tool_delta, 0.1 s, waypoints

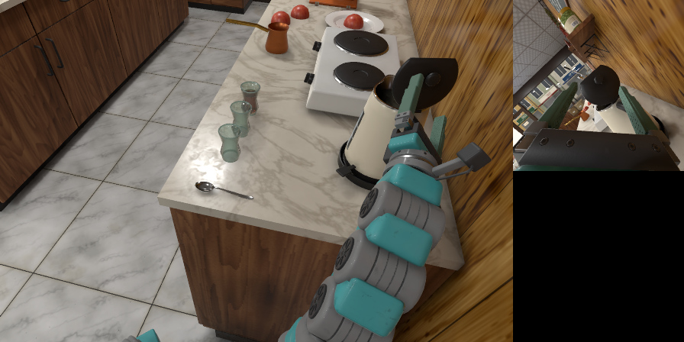R 294 304 455, 42 -15 89, 66 72 -19, 80. Camera 1489, 3 72 69, 100 -4 0

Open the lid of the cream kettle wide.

R507501470500498500500
